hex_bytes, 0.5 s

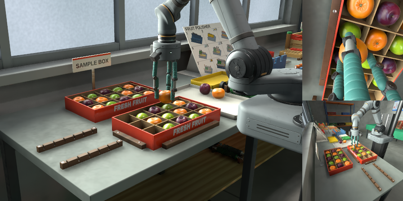R 60 402 1239, 0 100 0, 98 0 22, 54. Base. Camera 497, 0 33 95, 100 -1 0

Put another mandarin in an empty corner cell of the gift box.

5173097FC7FB7FE8E8990800800800
